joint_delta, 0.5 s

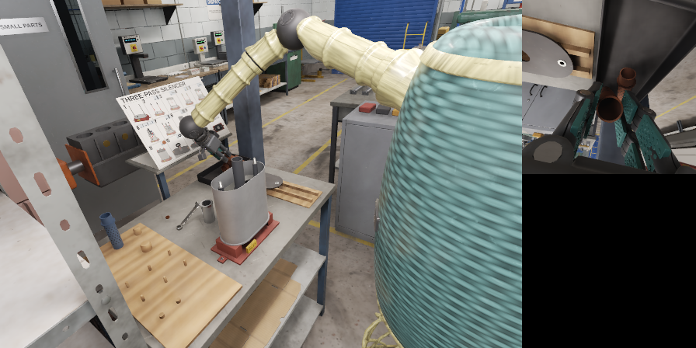R joints 115 38 28 84 -90 -78 -33, 798 -551 115, -14 -62 -77, 95 -32 8, 30. Torso joints 748. Base. Camera 240 414 627, 32 -81 -49, -94 -33 -7

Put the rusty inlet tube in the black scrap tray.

R451476519473507518517495 B500500500
